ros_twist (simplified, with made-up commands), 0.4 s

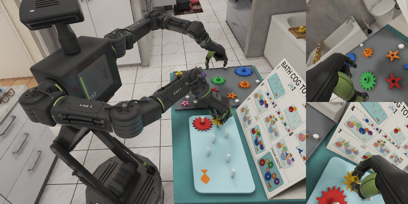R 550 157 81, 1 -2 -100, 97 25 0, 12, tips 15 34 123, 23 61 124, 6 61 124, -10 43 56, -22 42 51. L 449 474 121, 0 0 -100, -87 -49 0, 49, tips 15 -3 124, 15 -90 125, 6 -44 74, -10 -40 66, -21 -39 59. Base. Camera 685 -500 738, -43 64 -64, 88 46 -12

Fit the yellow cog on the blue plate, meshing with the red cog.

right_twist: {linear: {x: -0.001, y: 0.002, z: -0.063}, angular: {x: 0.01, y: 0.00, z: 0.01}}
right_gripper: {position: 0.000}
right_thumb: {thumb_x: 0.000, thumb_y: 0.000, thumb_z: 0.000}
right_index: {index_x: 0.000, index_y: 0.000, index_z: 0.000}
right_middle: {middle_x: 0.000, middle_y: 0.000, middle_z: 0.000}
right_ring: {ring_x: 0.000, ring_y: 0.000, ring_z: 0.000}
right_little: {little_x: 0.000, little_y: 0.000, little_z: 0.000}
left_twist: {linear: {x: 0.000, y: 0.000, z: 0.000}, angular: {x: 0.00, y: 0.00, z: 0.00}}
left_gripper: {position: 0.049}
left_thumb: {thumb_x: 0.000, thumb_y: 0.000, thumb_z: 0.000}
left_index: {index_x: 0.000, index_y: 0.000, index_z: 0.000}
left_middle: {middle_x: 0.000, middle_y: 0.000, middle_z: 0.000}
left_ring: {ring_x: 0.000, ring_y: 0.000, ring_z: 0.000}
left_little: {little_x: 0.000, little_y: 0.000, little_z: 0.000}
cmd_vel: {linear: {x: 0.000, y: 0.000}, angular: {z: 0.000}}
